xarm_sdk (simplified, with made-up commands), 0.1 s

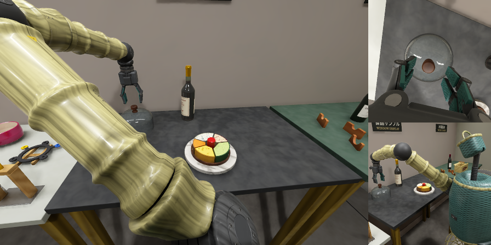R 590 -690 182, 0 0 -100, -88 -47 0, 70. Base. Head -70 32. Camera 81 -85 492, 29 -80 -53, -94 -34 0
arm.set_servo_cartesian([589.9, -690.1, 181.6, 179.8, 0.2, -61.8])
arm.set_gripper_position(531)
base.move(0.0, 0.0, 0.0)
head.move(-70.3, 31.6)

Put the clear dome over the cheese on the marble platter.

arm.set_servo_cartesian([589.8, -689.7, 179.1, 179.8, 0.2, -61.8])
base.move(0.2, 0.0, 0.0)
